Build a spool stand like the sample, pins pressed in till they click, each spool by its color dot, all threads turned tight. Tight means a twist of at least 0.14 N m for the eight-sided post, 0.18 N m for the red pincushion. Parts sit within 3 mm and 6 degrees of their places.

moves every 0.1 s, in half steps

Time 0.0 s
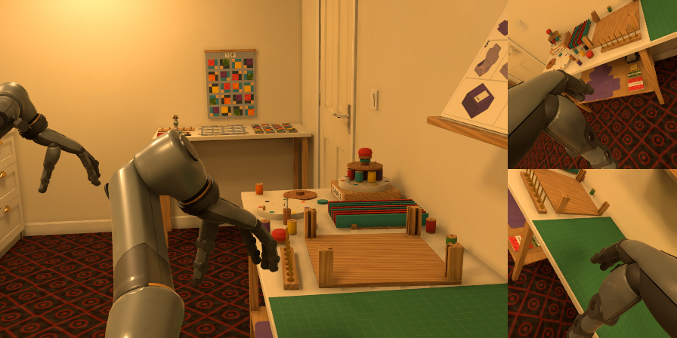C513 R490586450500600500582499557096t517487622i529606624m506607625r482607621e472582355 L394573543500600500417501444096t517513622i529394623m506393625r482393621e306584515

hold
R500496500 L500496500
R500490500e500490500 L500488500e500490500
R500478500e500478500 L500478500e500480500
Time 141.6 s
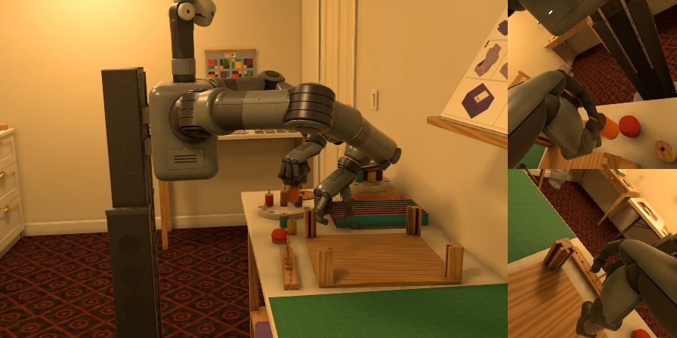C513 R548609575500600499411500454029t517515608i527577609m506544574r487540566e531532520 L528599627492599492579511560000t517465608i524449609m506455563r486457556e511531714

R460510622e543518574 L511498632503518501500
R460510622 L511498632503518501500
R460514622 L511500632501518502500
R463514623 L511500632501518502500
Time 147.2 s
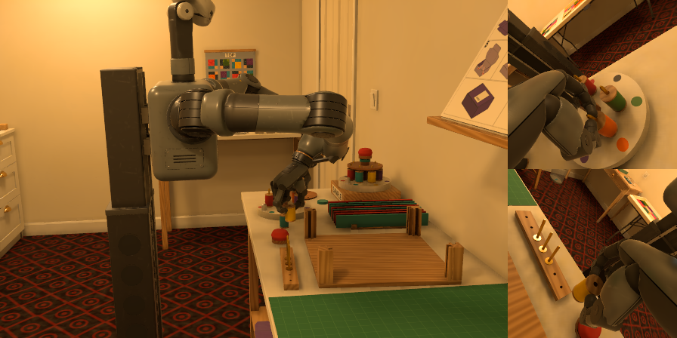C513 R522610601500600501416501446013t517525608i526565609m506544564r487541557e539536536 L534625702496600499595504530000t517465606i524449608m506455563r486457556e492535730

R492480373498492504500
R492480373498492504500
R491482376498492501500
R492488389498492501500
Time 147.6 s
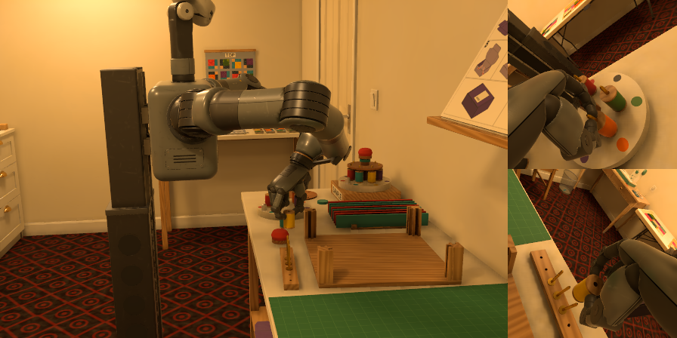C513 R520606573500600502419501441013t517525608i526565609m506544564r487542557e525528512 L534625702496600499595504530000t517465606i524449608m506455563r486457556e492535731

R494512430
R500532468e487504489
R502528492e503502501 L499518503
R504510500498498501500
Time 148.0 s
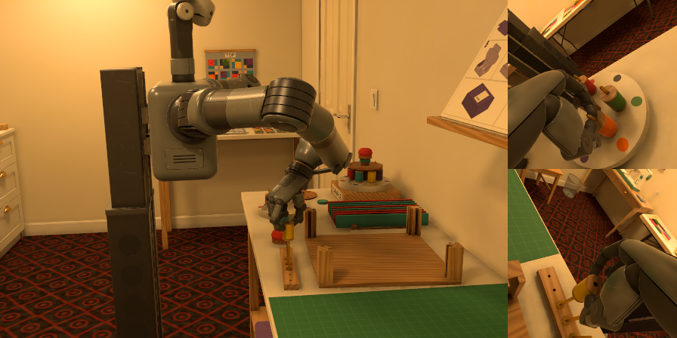C513 R519610563499600501420500440013t517525608i526565609m506544564r487542557e519527506 L534625703496600499595504530000t517465606i524449608m506455563r486457556e492535731

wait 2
R501500502
hold
L499520503
L499522503
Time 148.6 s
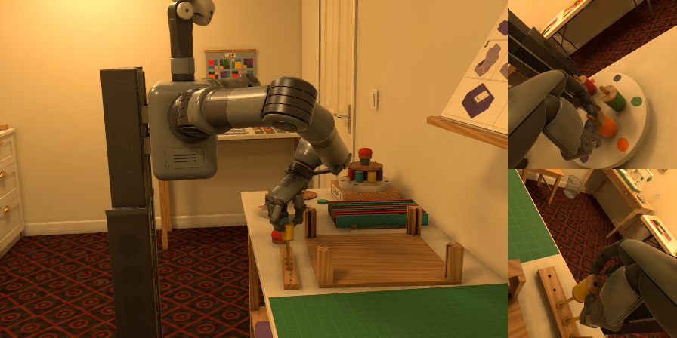C513 R519610563499600501421500439013t517525608i526565609m506544564r487542557e519527506 L534625702496600499595504530000t517465606i524449608m506455563r486457556e492535730

L499524503
R504500502
L499514503
L499500503
L501494502
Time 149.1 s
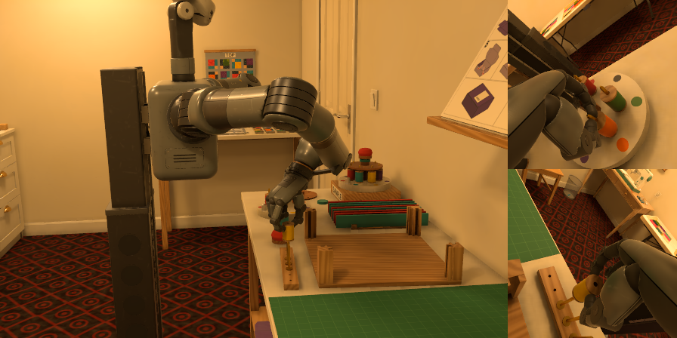C513 R519610563499600501421499439013t517525608i526565609m506544564r487542557e519527506 L534624703496600499595504530000t517465607i524449609m506455563r486457556e492535731

hold
hold
hold
hold
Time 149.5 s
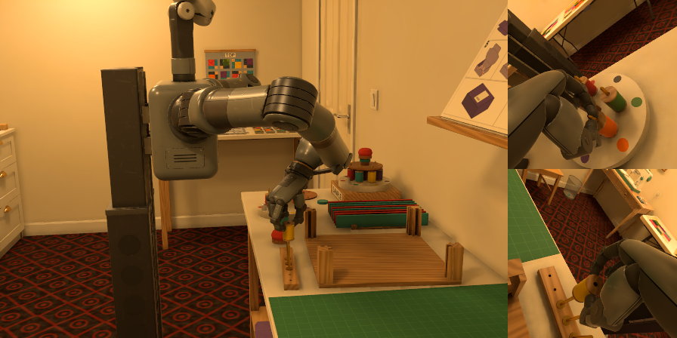C513 R519610564499600501421499439013t517525608i526565609m506544564r487542557e519527506 L534624703495600498595505530000t517465608i524449609m506455563r486457556e492535731

R504504502498500501500 L498498501
R504508502497500502500
R501516502
R498522501498500501500
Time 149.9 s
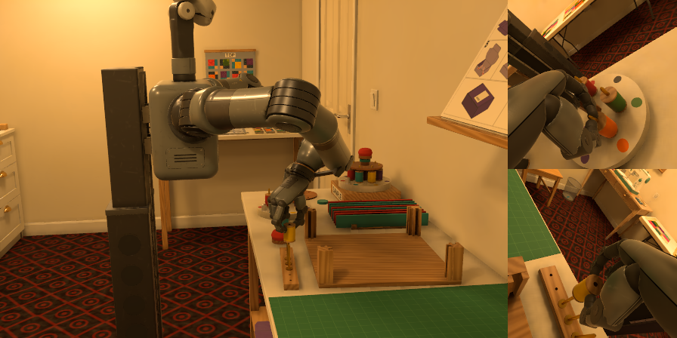C513 R520612564498600499421498439013t517525608i526565609m506544564r487542557e521528508 L534624703495600498595505529000t517465608i524449609m506455563r486457556e492534731

R500532500
R500542500
R500554500
R499560498
